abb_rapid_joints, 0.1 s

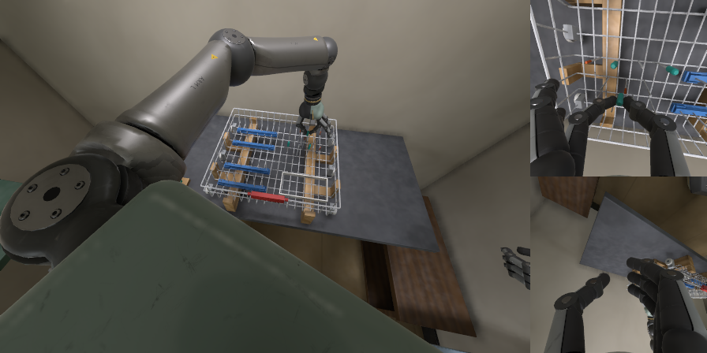R joints 110 98 -112 107 -54 18 -43, 494 -451 266, 46 45 -77, -81 57 -16, 25, tips 0 -22 145, 23 20 147, 0 21 146, -23 20 147. L joints 94 18 -111 51 -71 19 59, 695 183 189, 5 -10 -99, -38 92 -11, 6, tips 0 14 145, 23 -87 140, 0 -9 146, -23 -87 140. Torso joints 850. Base. Camera 114 34 733, 45 29 -85, 54 -84 0
T_ROB_R: MoveAbsJ [109.9,97.6,-111.8,107.3,-54.3,18.5,-43.4], vmax, fine, tool0;
T_ROB_R: g_MoveTo 25.0;
T_ROB_R: Set_thumb [0.0,-22.0,144.9];
T_ROB_R: Set_index [23.0,20.3,146.6];
T_ROB_R: Set_middle [0.0,20.6,146.3];
T_ROB_R: Set_ring [-23.0,20.4,146.5];
T_ROB_L: MoveAbsJ [94.3,17.6,-111.0,51.4,-70.9,18.6,58.7], vmax, fine, tool0;
T_ROB_L: g_MoveTo 5.7;
T_ROB_L: Set_thumb [0.0,14.3,145.0];
T_ROB_L: Set_index [23.0,-87.0,140.2];
T_ROB_L: Set_middle [0.0,-9.1,146.3];
T_ROB_L: Set_ring [-23.0,-86.8,140.1];
Set_torso [850.4];
Set_base [0.0,0.0,0.0];

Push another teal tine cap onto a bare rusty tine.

T_ROB_R: MoveAbsJ [109.9,97.6,-111.8,107.3,-54.4,18.4,-43.4], vmax, fine, tool0;
T_ROB_R: Set_index [23.0,21.1,146.4];
T_ROB_R: Set_middle [0.0,20.4,146.3];
T_ROB_R: Set_ring [-23.0,20.6,146.6];
T_ROB_L: MoveAbsJ [94.4,18.0,-111.0,51.6,-70.9,18.5,58.6], vmax, fine, tool0;
T_ROB_L: g_MoveTo 0.0;
T_ROB_L: Set_thumb [0.0,10.3,143.4];
T_ROB_L: Set_index [23.0,-86.8,140.5];
T_ROB_L: Set_middle [0.0,-3.8,144.1];
T_ROB_L: Set_ring [-23.0,-86.9,140.0];
Set_base [-0.1,0.0,0.0];
